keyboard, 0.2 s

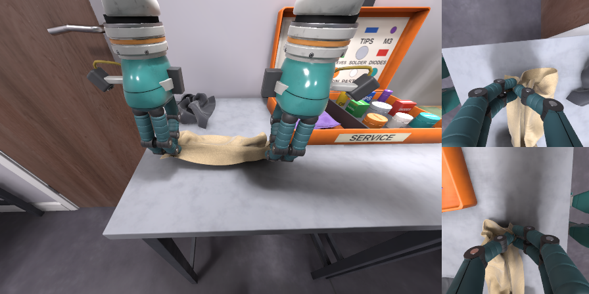R 99 181 190, 0 100 1, -8 1 -100, 0, tips 0 -10 145, 12 3 146, -12 2 146. L -93 182 208, 0 100 0, 11 0 99, 0, tips 0 6 145, 12 -6 146, -12 -3 146. Base. Head 0 42. Camera 228, 0 67 74, 100 0 0

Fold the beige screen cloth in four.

R> a1 r1
